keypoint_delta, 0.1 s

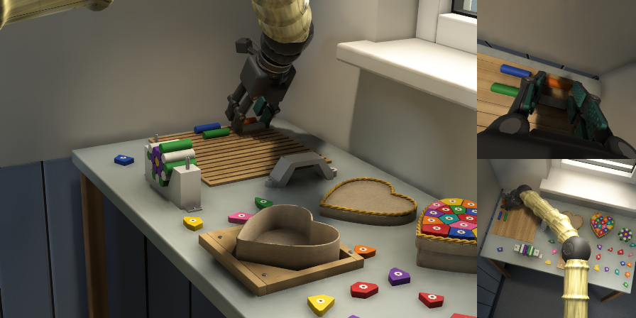R 27 459 1453, -27 82 51, 87 -2 48, 50. Camera 1295, 1 35 94, 100 -1 0

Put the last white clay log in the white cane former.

R499484498504499502496499498
